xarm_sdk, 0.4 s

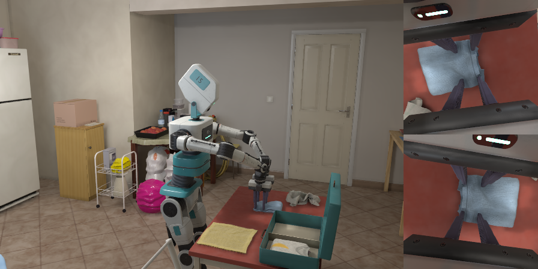R 502 -63 22, 1 7 -100, 100 -1 1, 39. L 498 39 23, 0 -7 -100, -100 1 0, 40. Base. Camera 860 -2086 895, -33 92 -21, 94 34 0
right.set_servo_cartesian([502.1, -63.1, 21.7, 179.7, -3.8, 89.3])
right.set_gripper_position(256)
left.set_servo_cartesian([498.2, 39.3, 23.1, 180.0, -4.1, -90.5])
left.set_gripper_position(265)
base.move(0.0, 0.0, 0.0)

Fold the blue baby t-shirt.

right.set_servo_cartesian([501.2, -63.4, 14.8, 179.8, -3.8, 89.3])
left.set_servo_cartesian([498.6, 39.1, 16.3, 179.9, -4.0, -90.5])
base.move(-0.1, 0.0, 0.0)
